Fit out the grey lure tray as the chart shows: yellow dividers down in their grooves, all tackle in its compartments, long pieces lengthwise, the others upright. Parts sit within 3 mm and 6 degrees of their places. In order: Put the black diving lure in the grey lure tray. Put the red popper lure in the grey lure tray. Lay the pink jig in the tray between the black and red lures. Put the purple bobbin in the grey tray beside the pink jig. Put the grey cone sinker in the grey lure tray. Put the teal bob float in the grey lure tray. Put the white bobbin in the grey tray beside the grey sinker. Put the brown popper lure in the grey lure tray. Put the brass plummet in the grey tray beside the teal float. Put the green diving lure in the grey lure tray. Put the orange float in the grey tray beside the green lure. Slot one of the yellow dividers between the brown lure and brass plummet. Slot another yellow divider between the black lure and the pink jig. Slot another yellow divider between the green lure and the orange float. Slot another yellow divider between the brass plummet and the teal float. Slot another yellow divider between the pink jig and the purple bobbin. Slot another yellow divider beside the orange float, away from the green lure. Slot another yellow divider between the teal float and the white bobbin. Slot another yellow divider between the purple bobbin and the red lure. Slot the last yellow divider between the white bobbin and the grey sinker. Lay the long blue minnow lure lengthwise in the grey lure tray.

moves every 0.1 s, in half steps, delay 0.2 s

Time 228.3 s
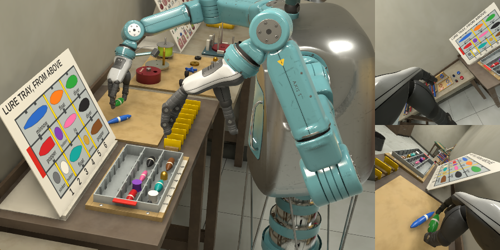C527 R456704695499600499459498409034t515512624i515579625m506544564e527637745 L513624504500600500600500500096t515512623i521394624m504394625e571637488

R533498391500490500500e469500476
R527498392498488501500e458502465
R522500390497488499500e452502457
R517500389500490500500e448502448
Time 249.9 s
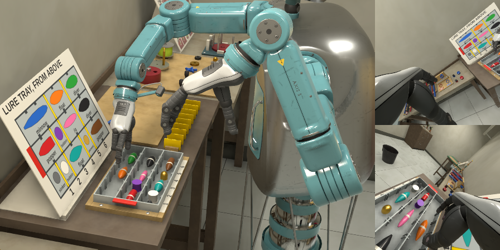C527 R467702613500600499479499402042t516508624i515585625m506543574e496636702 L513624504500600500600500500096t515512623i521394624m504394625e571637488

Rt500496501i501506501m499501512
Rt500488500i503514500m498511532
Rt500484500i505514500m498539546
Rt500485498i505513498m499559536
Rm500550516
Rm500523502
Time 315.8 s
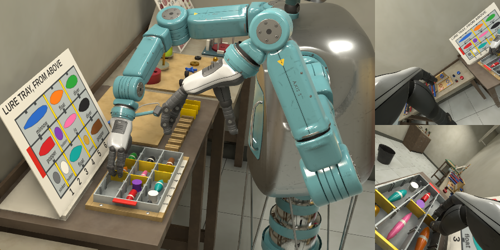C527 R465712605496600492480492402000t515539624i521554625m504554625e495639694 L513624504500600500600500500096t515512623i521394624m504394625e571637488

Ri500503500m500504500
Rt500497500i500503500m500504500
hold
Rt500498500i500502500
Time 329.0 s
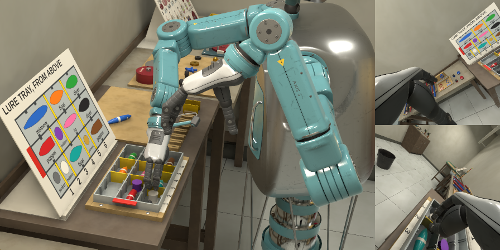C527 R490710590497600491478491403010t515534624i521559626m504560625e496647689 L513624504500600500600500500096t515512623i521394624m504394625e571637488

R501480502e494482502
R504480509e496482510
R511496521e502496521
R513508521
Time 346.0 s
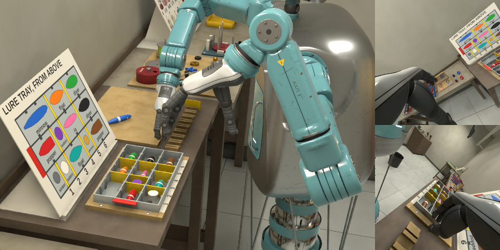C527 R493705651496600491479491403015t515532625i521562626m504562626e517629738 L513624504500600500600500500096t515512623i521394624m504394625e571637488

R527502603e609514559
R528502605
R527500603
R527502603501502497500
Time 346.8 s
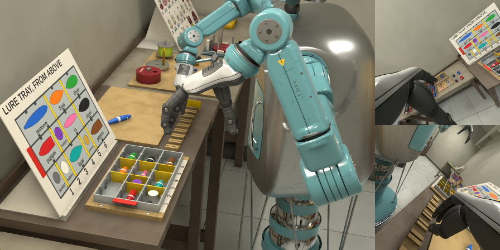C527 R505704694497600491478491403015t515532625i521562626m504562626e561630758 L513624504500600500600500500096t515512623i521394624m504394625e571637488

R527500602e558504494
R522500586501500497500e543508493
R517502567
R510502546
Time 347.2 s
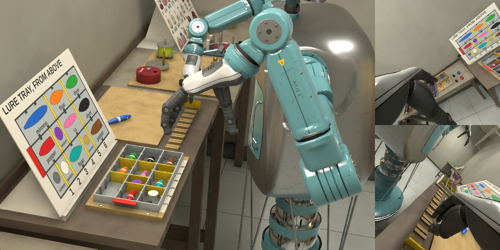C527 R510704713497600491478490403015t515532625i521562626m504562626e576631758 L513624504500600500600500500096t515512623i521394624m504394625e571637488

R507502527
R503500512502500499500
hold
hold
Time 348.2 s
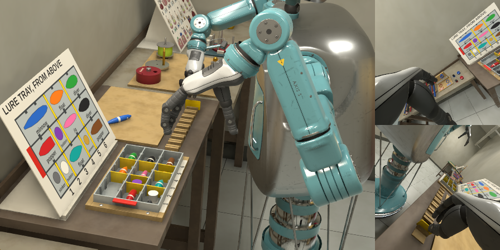C527 R513705724498600492478491403015t515532625i521562626m504562626e581632758 L513624504500600500600500500096t515512623i521394624m504394625e571637488

R499532498t500502500i500498500m500498500
R500518500
hold
Rt500499500
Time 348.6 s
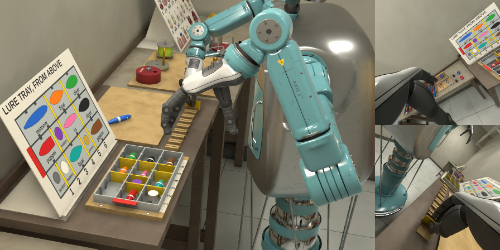C527 R513712724498600492478491403010t515535624i521560625m504560625e577631758 L513624504500600500600500500096t515512623i521394624m504394625e571637488

Rt500503500i500497500m500497500
Rt500505500i500494500m500494500
Rt500505500i500494500
Rt500505500i500494500m500494500
Rt500504500m500497500
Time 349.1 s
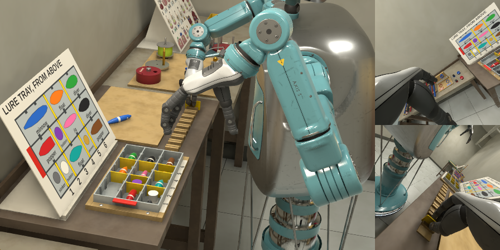C527 R513712724498600492478492403003t515537625i521556626m504556626e577631758 L513624504500600500600500500096t515512623i521394624m504394625e571637488

Rt501505498i500496498m500498498
Rt501510496i499494497m500498498
Rt501512495i499493497m500497498
hold
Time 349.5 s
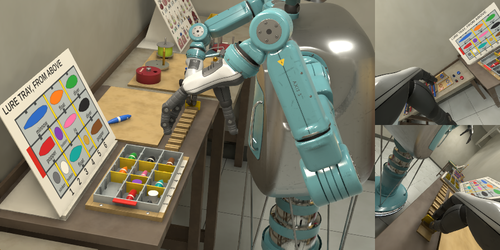C527 R513712724498600492478492403000t515539625i521553626m504554625e577631758 L513624504500600500600500500096t515512623i521394624m504394625e571637488

R500498500t501511496i500492497m500495498
R500490500
R500480500
R500470500
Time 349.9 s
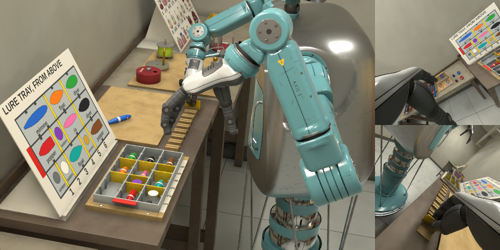C527 R513712724498600492478492403000t515540624i521553626m504553625e577631758 L513624504500600500600500500096t515512623i521394624m504394625e571637488

R498462494
R494454470
R489452442
R487464415
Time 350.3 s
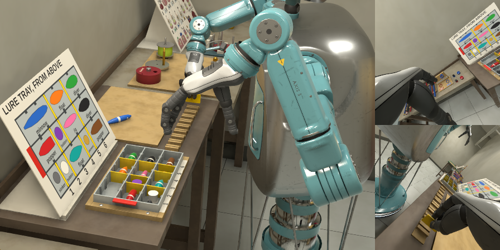C527 R513705723498600492478492403000t515540624i522552625m504553625e580631758 L513624504500600500600500500096t515512623i521394624m504394625e571637488

R482482397
R481494391
R481498391
R480498389
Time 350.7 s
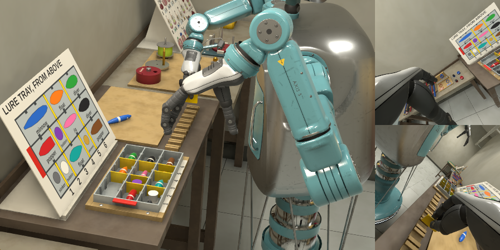C527 R509699704498600492478492403000t515540624i522552625m504553625e576630758 L513624504500600500600500500096t515512623i521394624m504394625e571637488

R480500389
R480500389e396496484
R482500388e387492473
R480498389e383492462
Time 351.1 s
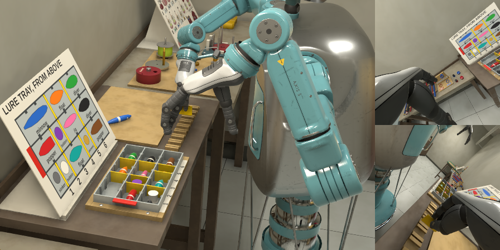C527 R506699684499600492478492403000t515540624i522552625m504553625e558630758 L513624504500600500600500500096t515512623i521394624m504394625e571637488

R480500389e382496449
R479500390e385502437
R479500390498500501500e395508428
R479500390
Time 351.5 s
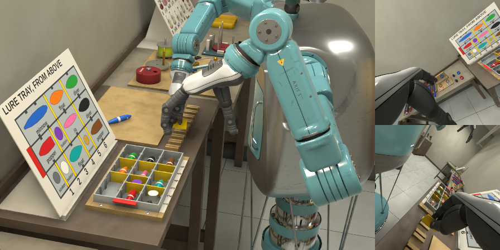C527 R501698658499600492478492403000t515540624i522552625m504553625e533629750 L513624504500600500600500500096t515512623i521394624m504394625e571637488

R480500389
R479502390
R477502391
R479500390e441516399
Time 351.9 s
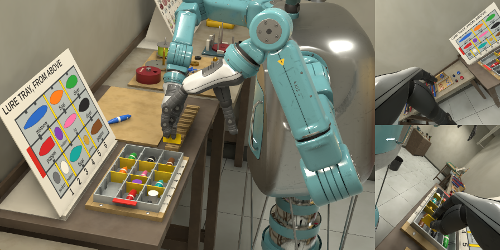C527 R498698634499600492479492403000t515540624i522552625m504553625e512632733 L513624504500600500600500500096t515512623i521394624m504394625e571637488

R479500390e449510396
R477500391
R478502392
R479502392
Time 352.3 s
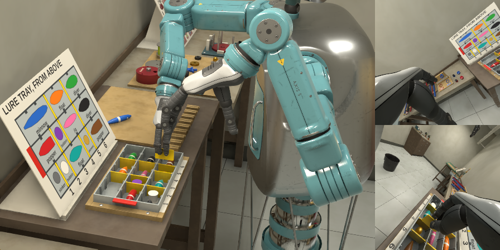C527 R494698613499600492479492403000t515540624i522552625m504553625e499635712 L513624504500600500600500500096t515512623i521394624m504394625e571637488

R478506394
R480512409e495508409
R485518431
R489522463
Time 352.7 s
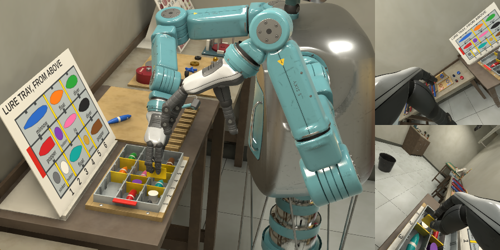C527 R490699591499600492479492403000t515540624i522552625m504553625e494638689 L513624504500600500600500500096t515512623i521394624m504394625e571637488

R495522487
R497514497
hold
hold
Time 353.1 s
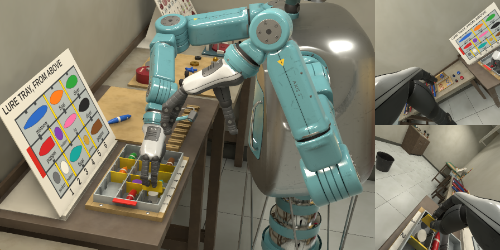C527 R488703581499600492478492403000t515540624i522552625m504553625e495640679 L513624504500600500600500500096t515512623i521394624m504394625e571637488

hold
R499500503
hold
hold
hold
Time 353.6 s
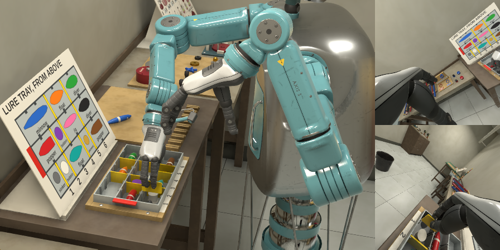C527 R488704581498600492478492403000t515540624i522552625m504553625e495641679 L513624504500600500600500500096t515512623i521394624m504394625e571637488

R500504500497500503500
R500506500496500506500
R501506502
R500506500
R500510500
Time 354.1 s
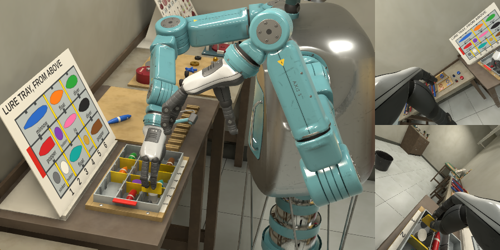C527 R488704581496599490478490403000t515540624i522552625m504553625e495642680 L513624504500600500600500500096t515512623i521394624m504394625e571637488

R500510500
R500508500
hold
hold
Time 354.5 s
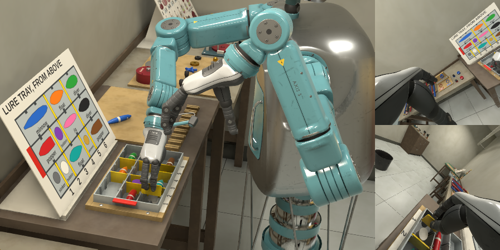C527 R488706581496599490479489403000t515540624i522552625m504553625e495643680 L513624504500600500600500500096t515512623i521394624m504394625e571637488

hold
R498500501
R500498500
R500500500
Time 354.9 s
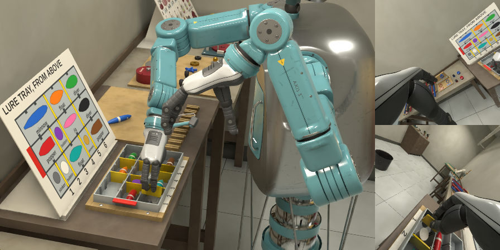C527 R488706581496599490479489403000t515540624i522552625m504553625e495643680 L513624504500600500600500500096t515512623i521394624m504394625e571637488

R500504500
hold
hold
hold
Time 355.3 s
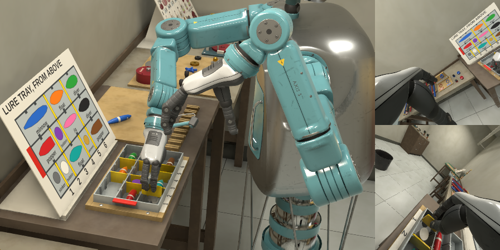C527 R488706581496599490479489403000t515540624i522552625m504553625e495644680 L513624504500600500600500500096t515512623i521394624m504394625e571637488

R500508500
R500516500
R500518500
R500514500
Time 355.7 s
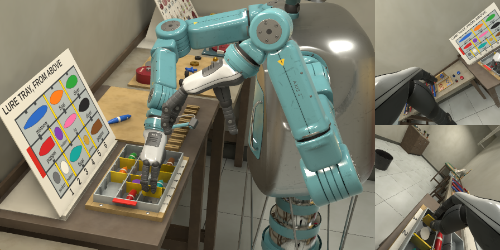C527 R488708581496599490479489403000t515540624i522552625m504553625e495644680 L513624504500600500600500500096t515512623i521394624m504394625e571637488

hold
hold
hold
Rt501506498i499496498m500498499
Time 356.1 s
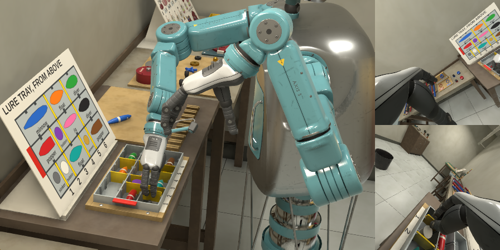C527 R488710581496599490479489403000t515540624i522552625m504553625e496646679 L513624504500600500600500500096t515512623i521394624m504394625e571637488

Rt500501500i500499500m500499500
R500500500t500499500i500501500m500501500
Rt500499500i500502500m500502500
Rt500498500i500502500m500503500
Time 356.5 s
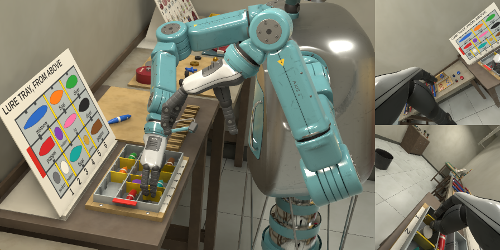C527 R488710581496599490479489403000t515539624i522553626m504554626e496646679 L513624504500600500600500500096t515512623i521394624m504394625e571637488

Rt500497500i500503500m500503500
Rt500495500i500506500m500505500
hold
Rt500498500
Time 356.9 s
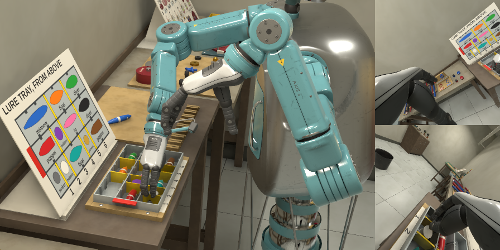C527 R488710581496599490479489403004t515537624i522555626m504556626e496646679 L513624504500600500600500500096t515512623i521394624m504394625e571637488

hold
R500492500
R501478502
R504480509
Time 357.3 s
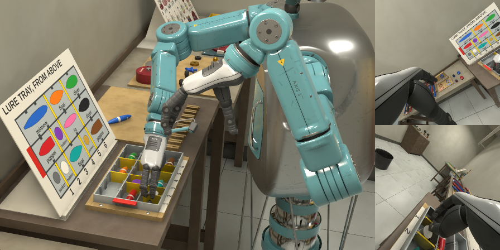C527 R488710581496599490479489403012t515533624i521561626m504560626e496646679 L513624504500600500600500500096t515512623i521394624m504394625e571637488

R509500522
R509514522
R503518514e501508508
R502514504e500502500
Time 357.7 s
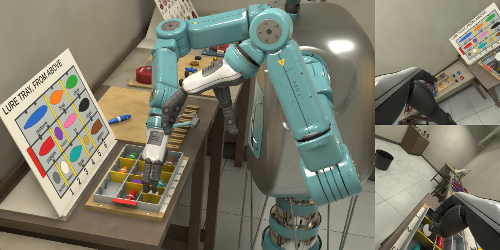C527 R489708584496599490479489403012t515533624i521561626m504560626e495645682 L513624504500600500600500500096t515512623i521394624m504394625e571637488

hold
hold
hold
R500492500
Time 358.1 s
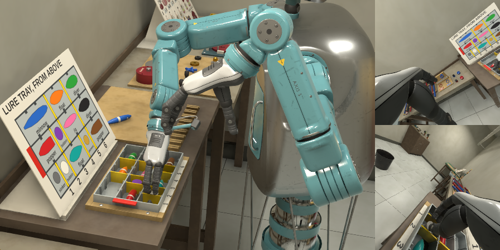C527 R489709585496599490479489403012t515533624i521560625m504560626e496646683 L513624504500600500600500500096t515512623i521394624m504394625e571637488

R500478500i499500500
R499468498507500497500
R499468498513500495500
R498474496513500495500
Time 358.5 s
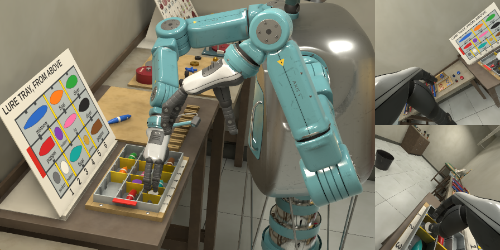C527 R489708585496599490479489403012t515533624i521561626m504560626e495644684 L513624504500600500600500500096t515512623i521394624m504394625e571637488

R498484496511500495500i501500500
R499492498507500497500
hold
hold
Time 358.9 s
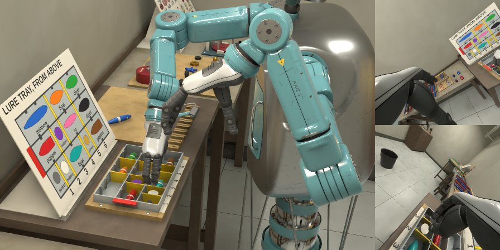C527 R489702585500600499478499402012t515533624i521560625m504560626e494638680 L513624504500600500600500500096t515512623i521394624m504394625e571637488

hold
Rt500498500i500502500m500500499
Rt500489502i499513503m500492493
Rt500474502i497529502m501482476
Rt500466500i496535499m502484460
Rt501467497i495531495m502493461
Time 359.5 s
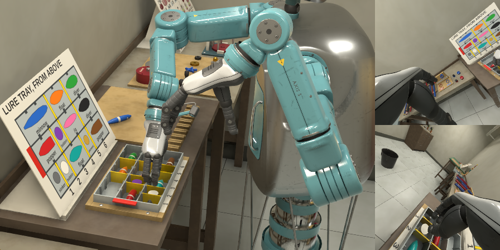C527 R489702585500600500478500402020t515527626i521569628m504555621e494637679 L513624504500600500600500500096t515512623i521394624m504394625e571637488

Rt500478496m501500477
hold
Rm500501496
hold
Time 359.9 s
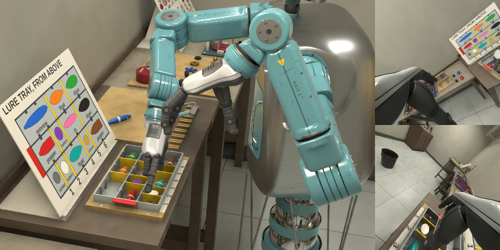C527 R489702585500600500478500402068t515491624i516605624m506543578e494637679 L513624504500600500600500500096t515512623i521394624m504394625e571637488

hold
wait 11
R502500516t500504501i499496501
R504500537500504500500t500512502i499487502
R509500565504512498500t501517502i500482502e499490556
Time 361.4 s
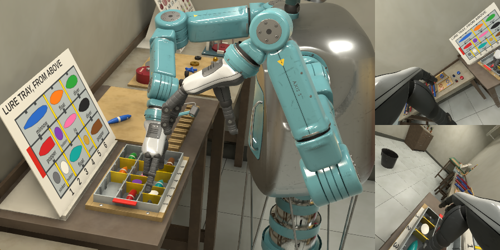C527 R489702585500600500478500402071t515488623i516606623m506544575e494637679 L513624504500600500600500500096t515512623i521394624m504394625e571637488

R514500587506520498500t500514501i500485501e502488573
R513500601507526497500t500510500i500488500
R514500607509532496500t500510500i500496500
R509500611511534495500t500504500i500496500
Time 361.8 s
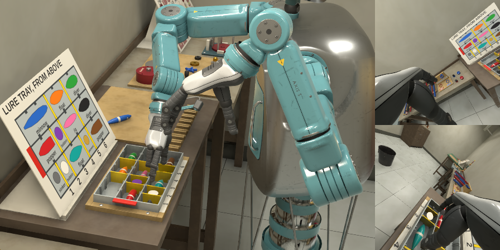C527 R491702597500600502470502404047t515504625i515588626m506544575e494636690 L513624504500600500600500500096t515512623i521394624m504394625e571637488

R504502611510536494500t500503500i500496500e526490584
R496502612510536494500t500502500
R489502610510534494500
R480502610510534492500t500498500
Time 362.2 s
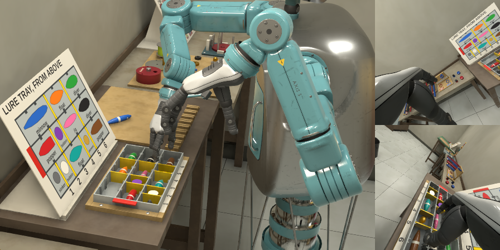C527 R493702621505600507448509415036t515511625i515581626m506544575e498635709 L513624504500600500600500500096t515512623i521394624m504394625e571637488

R470502607510534492500t500503500i500495500m500500499
R461502605508534493500t500501500i501500500m500499500e544480564
R453502601507534491500t500502500i500498500
R441502598507536491500i500502500
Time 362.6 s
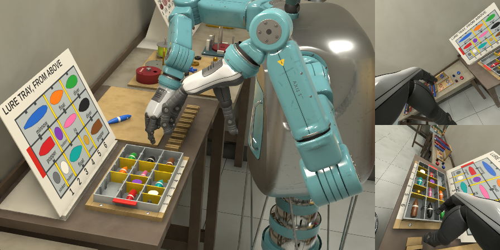C527 R490702644512599512429517431034t515512625i515578626m506544574e508633727 L513624504500600500600500500096t515512623i521394624m504394625e571637488

R435504594507536491500
R428504588507534491500m500501500
R421504582505534491500
R415504576505534491500e496492495
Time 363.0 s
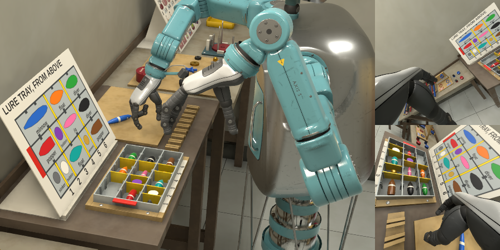C527 R480703663521597511417524450032t515513625i515578626m506543575e516630737 L513624504500600500600500500096t515512623i521394624m504394625e571637488

R414504570505532491500e485492485
R424502557504524494500
R438504545501516497500
R458502530
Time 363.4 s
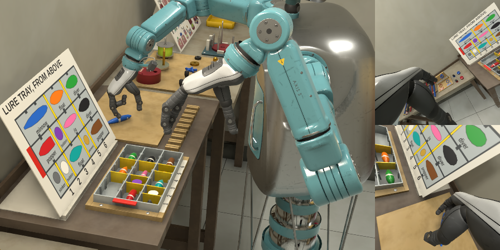C527 R461703682531595508409532475033t515514625i515579626m506544575e515629736 L513624504500600500600500500096t515512623i521394624m504394625e571637488

R475502517500502500500
R488500507
hold
hold
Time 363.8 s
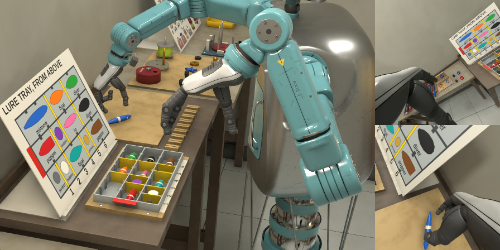C527 R452704688534594506408534482033t515514625i515579626m506544575e513630734 L513624504500600500600500500096t515512623i521394624m504394625e571637488

R500500500
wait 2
R500514500
R503528501
R504540500
